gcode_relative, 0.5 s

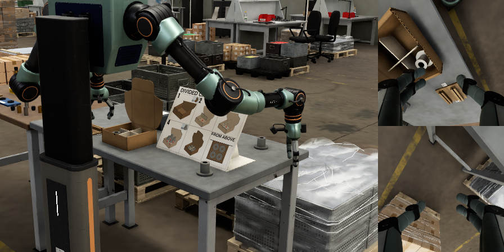R 480 -557 926, 11 -5 -99, 83 56 7, 55, tips 0 -37 145, 12 36 146, -12 36 146. L 356 341 961, 22 14 -97, -73 67 -7, 55, tips 0 37 145, 12 -35 147, -12 -35 146. Base. Camera -1147 -1299 1548, 77 58 -28, 61 -80 1

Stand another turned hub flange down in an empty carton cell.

T1 G91 G1 X0.2 Y-0.4 Z0.0 A0.0 B0.0 C0.0 S55.8
T2 G91 G1 X0.5 Y0.1 Z-0.2 A0.0 B0.0 C0.0 S55.7
M100 (base) -83.9 -108.2 11.9
